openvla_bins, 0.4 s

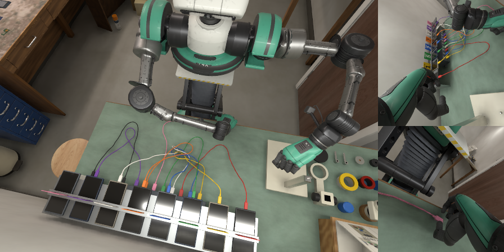R 177 10 980, 10 43 90, 43 -83 35, 12, tips 17 28 107, 18 66 108, 6 44 74, -10 40 66, -21 39 60. L 345 143 679, 9 72 69, 98 -20 9, 14, tips 17 -27 106, 17 -67 107, 6 -44 74, -10 -40 66, -22 -40 59. Base. Camera 909, 0 -42 -91

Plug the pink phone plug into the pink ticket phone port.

127 133 140 128 128 129 30 128 128 128 128 128 128 128 128 128 128 128 128 128 128 128 128 128 128 128 128 128 38 128 128 128 128 128 128 128 128 128 128 128 128 128 128 128 128 128 128
